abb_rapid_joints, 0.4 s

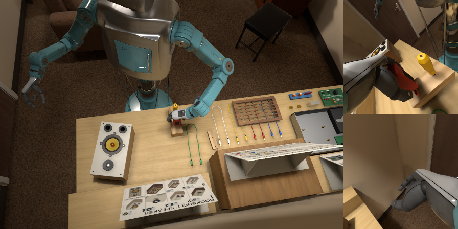R joints 3 32 18 116 37 -63 63, 498 -391 1127, 55 54 -64, 70 -71 0, 20, tips 15 22 124, 16 71 125, 6 43 74. L joints -11 51 2 113 82 -73 -56, 308 309 974, -4 -2 -100, -35 94 -1, 62, tips 15 -8 124, 24 -85 126, 6 -85 126. Torso joints 460. Base. Camera 805 370 2238, -38 -7 -92, -28 96 4
T_ROB_R: MoveAbsJ [2.8,32.5,18.4,116.2,37.0,-63.0,62.8], vmax, fine, tool0;
T_ROB_R: g_MoveTo 19.7;
T_ROB_R: Set_thumb [15.1,22.3,123.9];
T_ROB_R: Set_index [15.6,71.0,124.8];
T_ROB_R: Set_middle [6.1,43.0,74.2];
T_ROB_L: MoveAbsJ [-10.9,50.7,2.2,113.2,81.8,-73.1,-56.1], vmax, fine, tool0;
T_ROB_L: g_MoveTo 62.2;
T_ROB_L: Set_thumb [14.8,-8.1,124.1];
T_ROB_L: Set_index [24.1,-85.4,125.7];
T_ROB_L: Set_middle [6.2,-85.2,125.7];
Set_torso [460.0];
Set_base [0.0,0.0,0.0];

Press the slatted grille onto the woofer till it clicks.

T_ROB_R: g_MoveTo 19.8;
T_ROB_R: Set_thumb [15.0,22.3,123.9];
T_ROB_R: Set_index [15.5,70.8,124.8];
T_ROB_R: Set_middle [6.1,43.2,74.5];
T_ROB_L: MoveAbsJ [-10.9,53.3,5.0,117.0,84.2,-75.1,-52.2], vmax, fine, tool0;
T_ROB_L: Set_thumb [15.0,-8.1,124.1];
T_ROB_L: Set_index [24.1,-85.7,125.7];
T_ROB_L: Set_middle [6.1,-85.4,125.7];
Set_base [-0.1,0.0,0.0];
